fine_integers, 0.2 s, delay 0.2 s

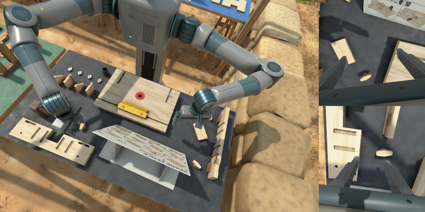R 687 -98 892, -1 1 -100, -100 0 1, 66. L 470 408 941, 0 0 -100, 38 -93 0, 128. Base. Camera 875 295 1748, -48 -6 -87, -35 93 13
68719,-9778,89248,22208,-22157,-190,6608,46998,40790,94140,-30797,-6023,59,12800,0,0,0

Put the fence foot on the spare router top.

78804,-18651,87662,22222,-22180,-44,6608,47008,40783,94152,-30795,-6024,67,12800,2,1,-2
